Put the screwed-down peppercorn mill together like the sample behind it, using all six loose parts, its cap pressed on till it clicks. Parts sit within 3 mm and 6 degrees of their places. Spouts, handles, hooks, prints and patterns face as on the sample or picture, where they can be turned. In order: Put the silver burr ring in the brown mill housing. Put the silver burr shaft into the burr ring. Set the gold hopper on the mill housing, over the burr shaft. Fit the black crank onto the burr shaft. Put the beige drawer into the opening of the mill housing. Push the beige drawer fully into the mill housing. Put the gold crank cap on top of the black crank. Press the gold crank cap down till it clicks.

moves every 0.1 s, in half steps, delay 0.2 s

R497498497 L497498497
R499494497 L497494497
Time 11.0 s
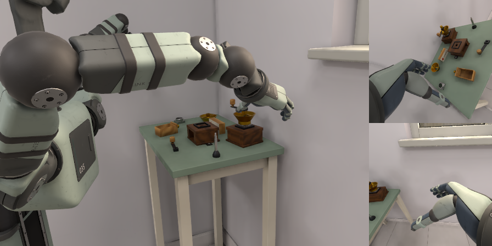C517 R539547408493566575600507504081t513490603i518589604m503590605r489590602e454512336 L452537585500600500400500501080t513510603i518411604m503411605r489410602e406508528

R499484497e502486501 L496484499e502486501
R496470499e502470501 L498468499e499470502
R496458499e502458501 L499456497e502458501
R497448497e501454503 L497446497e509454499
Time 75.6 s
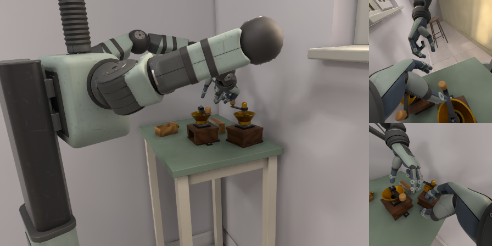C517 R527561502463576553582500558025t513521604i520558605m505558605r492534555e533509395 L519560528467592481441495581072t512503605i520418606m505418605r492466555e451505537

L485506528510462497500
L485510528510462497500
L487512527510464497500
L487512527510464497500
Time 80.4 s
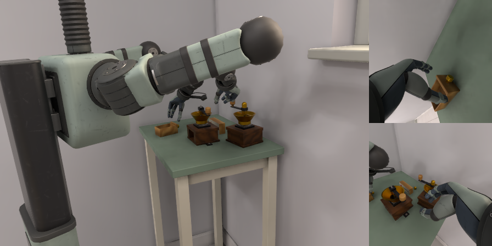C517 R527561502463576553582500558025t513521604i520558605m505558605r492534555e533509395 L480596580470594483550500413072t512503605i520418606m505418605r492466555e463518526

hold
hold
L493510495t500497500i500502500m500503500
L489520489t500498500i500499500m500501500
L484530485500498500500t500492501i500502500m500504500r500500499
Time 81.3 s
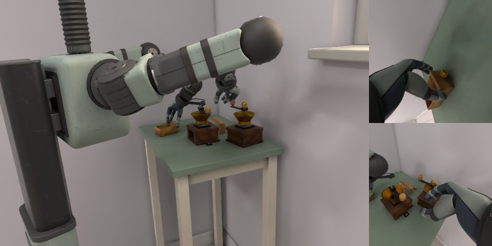C517 R527561502463576553582500558025t513521604i520558605m505558605r492534555e533509395 L477604576470594483551500414065t513498605i520420606m505421605r492466555e462519528

Lt500498500m500501500
Lt500506499i500500499m500497500r500500501
hold
hold
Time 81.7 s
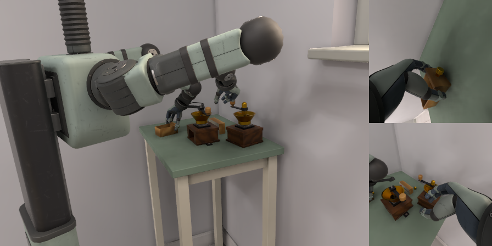C517 R527561502463576553582500558025t513521604i520558605m505558605r492534555e533509395 L477605575470594483551500414062t513496605i520421606m505423605r492467555e462520528

hold
Lt500496500i500502500m500504500
Lt500494500i500504500m500505500
Lt500494500i500504500m500505500
Lt500494500i500504500m500505500
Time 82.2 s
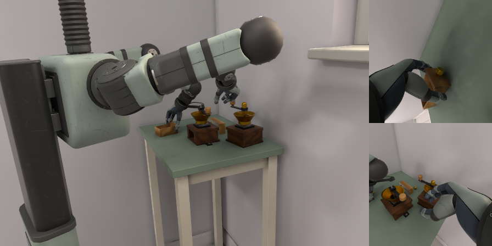C517 R527561502463576553582500558025t513521604i520558605m505558605r492534555e533509395 L477605575471594483551500414060t513497604i520423605m505424605r492466556e462520528

Lt500495500i500504500m500505500
Lt500499500i500504500m500501500
Li501500500m500499500
Lt500492500i500502500m500503500r500500499
Lt501485499i500505500m500507499r500500497
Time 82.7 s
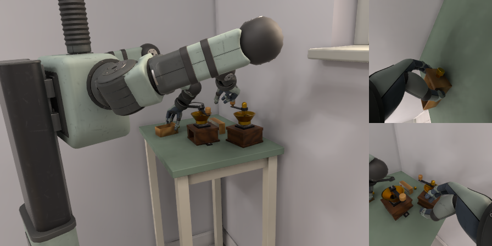C517 R527561502463576553582500558025t513521604i520558605m505558605r492534555e533509395 L477605575470594483551500414054t513494604i520427605m505427605r492466556e462520528

Lt501480498i499508500m500510499
Lt501482498
Lt501482498i499510500m499511499r500500498
Lm499511498r500500498
Lr500500498
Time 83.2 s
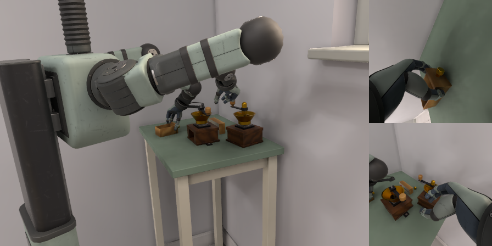C517 R527561502463576553582500558025t513521604i520558605m505558605r492534555e533509395 L477605575470594483551500414051t513492604i519428606m505428605r492466552e462520528

hold
L494488498i500508499m500510498r500500498
L494472498
L494452498498506499500
L490436492498514499500i500508500r500499498
L488440487500524500500
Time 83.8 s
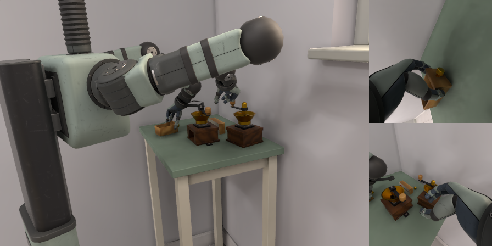C517 R527561502463576553582500558025t513521604i520558605m505558605r492534555e533509395 L477602575471594483550500413051t513492604i519428605m505428605r492466549e461515529

L486466480501532498500
L487488478499536497500
L487498478499538497500r500499499
L486500480499538497500
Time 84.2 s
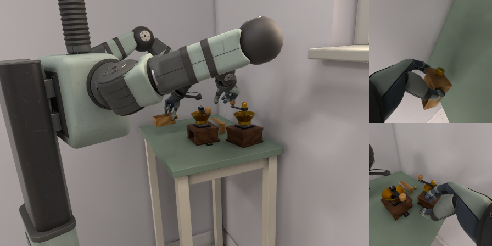C517 R527561502463576553582500558025t513521604i520558605m505558605r492534555e533510395 L475592572469594489532499405051t513492604i520428605m505428605r492465548e455500529

L486498480499538497500
L487498478498538499500
L487498478498538499500
L486498480499536497500
